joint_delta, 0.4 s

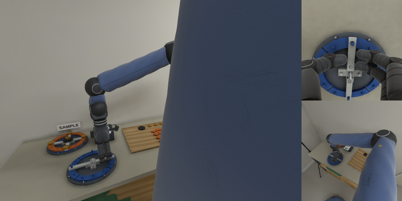R joints 92 8 -111 95 -69 1 4, 690 116 34, -3 -1 -100, -99 13 2, 19, tips 0 -22 159, 15 20 160, -15 20 160. Torso joints 819. Base. Camera 64 229 491, 82 -51 -26, -53 -85 -1

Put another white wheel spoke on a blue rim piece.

R530557506551489513493499t500501500i500500500m500500500 T502 B500500500
